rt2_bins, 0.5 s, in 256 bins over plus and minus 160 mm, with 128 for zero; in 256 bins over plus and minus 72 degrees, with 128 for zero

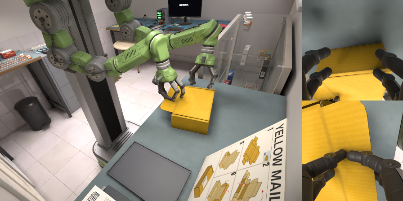R 526 -42 83, 24 -1 -97, -97 -1 -24, 0, tips 19 -16 143, 18 -1 139, -18 35 147, -18 -39 147. L 605 129 79, 3 -39 -92, 100 1 3, 69, tips 18 42 147, 18 -42 147, -18 -43 147, -18 43 147. Base. Camera 818 -584 544, -48 63 -61, 83 54 -10

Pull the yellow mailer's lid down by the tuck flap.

0 127 128 128 128 128 128 202 128 125 129 128 131 129 128 131 128 128 125 128 128 128 128 128 128 128 115 128 128 128 128 128 128 128 128 128 128 127 127 128 128 128
